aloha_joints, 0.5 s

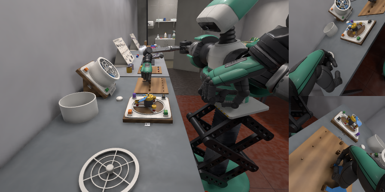R joints 122 96 -113 117 120 -70 -65, 389 -312 874, 0 1 -100, 17 98 1, 0, tips 18 34 106, 19 54 107, 6 44 64, -10 42 58, -22 41 53. L joints 130 117 -79 132 117 -89 -13, 307 357 1048, 0 0 -100, -81 58 0, 4, tips 17 -33 106, 18 -60 108, 7 -43 74, -10 -40 66, -21 -39 60. Torso joints 180. Camera 523 656 1237, -9 -90 -43, -99 11 -1
[2.270, 2.034, -1.374, 2.312, 2.035, -1.558, -0.219, 0.04, 0.017, -0.033, 0.106, 0.018, -0.060, 0.108, 0.007, -0.043, 0.074, -0.010, -0.040, 0.066, -0.021, -0.039, 0.060, 2.127, 1.672, -1.970, 2.048, 2.100, -1.216, -1.129, 0.00, 0.018, 0.034, 0.106, 0.019, 0.054, 0.107, 0.006, 0.044, 0.064, -0.010, 0.042, 0.058, -0.022, 0.041, 0.053, 0.180]

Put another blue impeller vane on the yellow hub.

[2.270, 2.034, -1.374, 2.312, 2.035, -1.558, -0.219, 0.04, 0.017, -0.033, 0.106, 0.018, -0.060, 0.108, 0.007, -0.044, 0.074, -0.010, -0.040, 0.066, -0.022, -0.039, 0.059, 2.142, 1.674, -1.936, 2.052, 2.111, -1.252, -1.102, 0.00, 0.018, 0.038, 0.104, 0.020, 0.053, 0.106, 0.006, 0.044, 0.066, -0.010, 0.042, 0.059, -0.021, 0.041, 0.052, 0.180]
